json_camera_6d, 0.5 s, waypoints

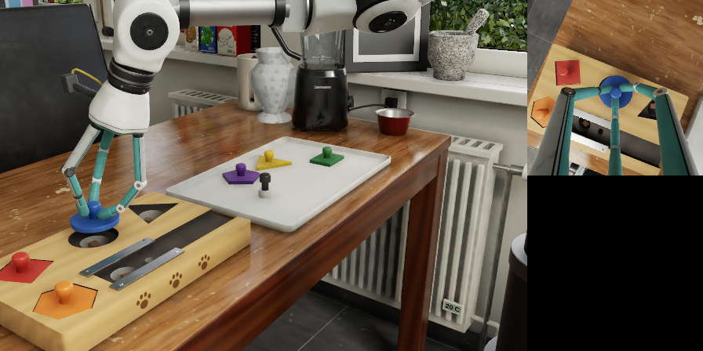R -254 49 844, -35 84 41, 65 -9 76, 16, tips 0 -13 199, 13 8 199, -12 7 199. Base. Camera 430, 0 -94 -35
{"arm": {"position": [-0.254, 0.049, 0.844], "rotation": [-0.677, -0.531, 0.510, 0.645, -0.095, 0.758], "gripper": 0.016, "thumb": [0.000, -0.013, 0.199], "index": [0.013, 0.008, 0.199], "middle": [-0.012, 0.007, 0.199]}, "base": [0.000, 0.000, 0.000]}

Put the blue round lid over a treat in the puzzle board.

{"arm": {"position": [-0.256, 0.062, 0.845], "rotation": [-0.677, -0.533, 0.508, 0.643, -0.092, 0.760], "gripper": 0.000, "thumb": [0.000, -0.003, 0.196], "index": [-0.002, -0.002, 0.193], "middle": [0.002, 0.002, 0.194]}, "base": [0.000, 0.000, 0.000]}
